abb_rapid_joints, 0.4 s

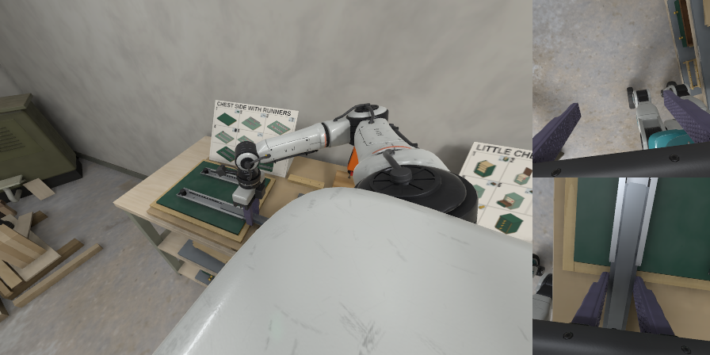R joints 61 78 -80 117 -103 77 30, 359 -371 837, -1 0 -100, 17 -99 0, 37. L joints 120 58 -84 119 -59 109 -112, 330 239 1146, 0 0 -100, 0 -100 0, 128. Torso joints 381. Base. Head -58 41. Camera 115 -71 1358, 40 -64 -66, -85 -53 0
T_ROB_R: MoveAbsJ [61.3,78.0,-79.6,116.6,-103.0,77.5,29.9], vmax, fine, tool0;
T_ROB_R: g_MoveTo 37.4;
T_ROB_L: MoveAbsJ [120.0,57.7,-83.6,119.2,-59.3,108.7,-112.3], vmax, fine, tool0;
T_ROB_L: g_MoveTo 128.0;
Set_torso [381.3];
Set_base [0.0,0.0,0.0];
Set_head [-57.9,41.2];

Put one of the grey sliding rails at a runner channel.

T_ROB_R: MoveAbsJ [61.5,76.9,-79.3,115.3,-103.1,77.6,29.7], vmax, fine, tool0;
T_ROB_R: g_MoveTo 27.7;
T_ROB_L: MoveAbsJ [119.9,57.7,-83.6,119.1,-59.3,108.7,-112.4], vmax, fine, tool0;
